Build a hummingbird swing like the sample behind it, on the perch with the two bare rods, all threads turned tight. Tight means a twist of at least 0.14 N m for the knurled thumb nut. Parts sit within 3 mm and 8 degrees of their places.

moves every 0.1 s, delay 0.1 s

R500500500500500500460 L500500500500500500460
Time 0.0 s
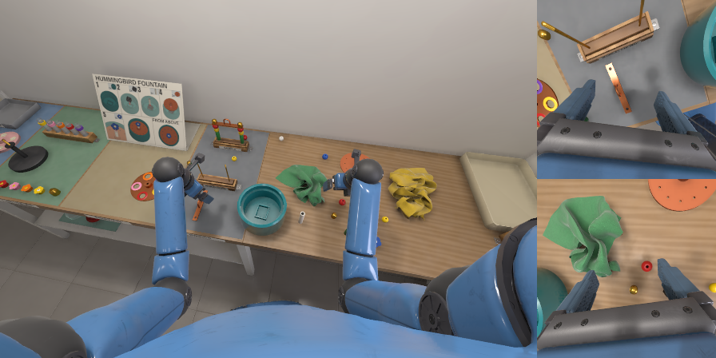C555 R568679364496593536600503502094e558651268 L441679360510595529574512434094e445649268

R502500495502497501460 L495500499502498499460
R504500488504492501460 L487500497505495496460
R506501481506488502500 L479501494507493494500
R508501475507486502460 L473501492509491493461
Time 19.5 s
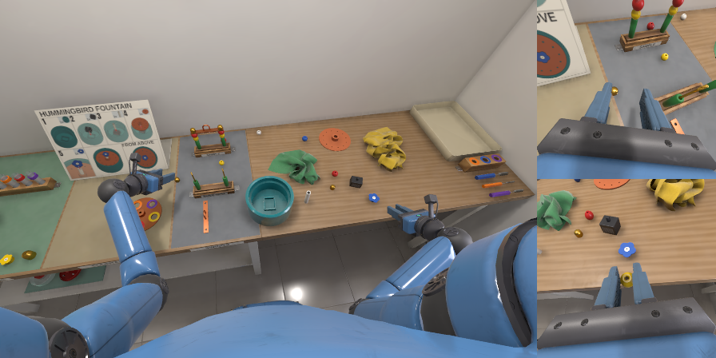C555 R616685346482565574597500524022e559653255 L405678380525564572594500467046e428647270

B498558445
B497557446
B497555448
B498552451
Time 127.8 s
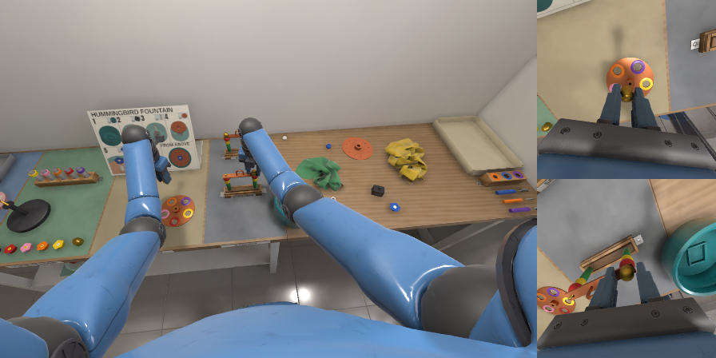C555 R488685386500600500600500499033e524620314 L403682374500600500594500467021e428629298

R501500499500471500500
R500500500500490500500
hold
R500499500500500500467
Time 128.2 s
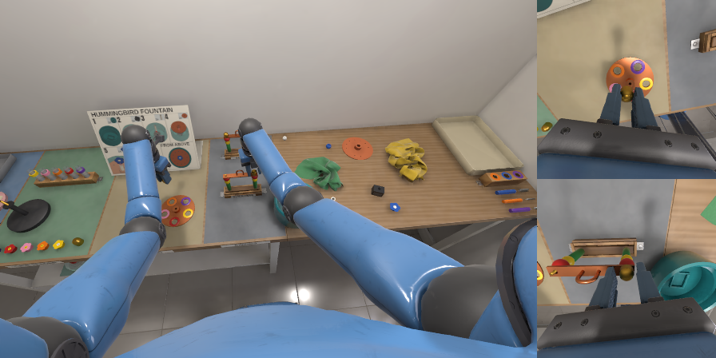C555 R488685386500600500597500526033e524620314 L403681374500600500594500467021e428629298

hold
hold
hold
hold
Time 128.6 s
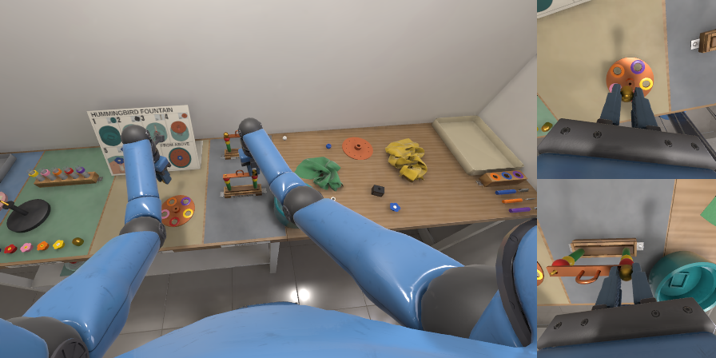C555 R488685386500600500597500526021e524620314 L403682374500600500594500467021e428629298

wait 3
R500500500500522500500
R500500500500544500500
R500500500500551500500
R500500499500551500500
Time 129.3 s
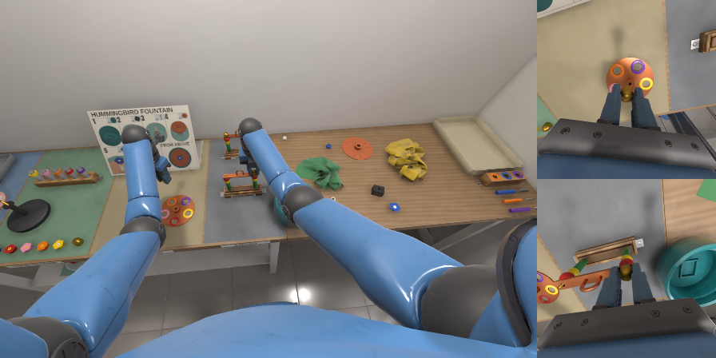C555 R488685386500600500599500483021e524620315 L403681374500600500594500467021e428629298

R500500499500551500500
R500500500500551500500
R500500500500552501500
R500500500500552500500
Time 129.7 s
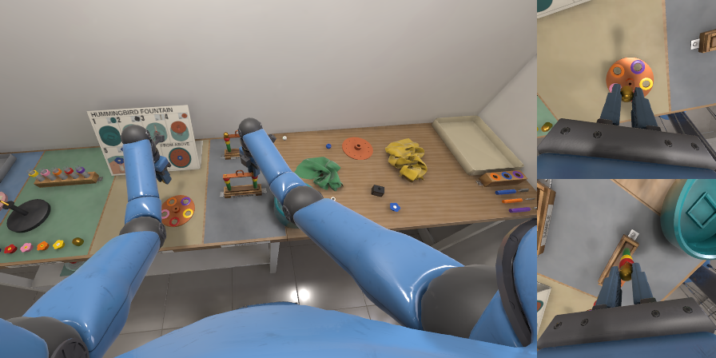C555 R488685386500600500558500419021e524620314 L403681374500600500594500467021e428629298

R500500500500551500500
R500500500500551500500
R500500500500552500500
R500500500500551500500
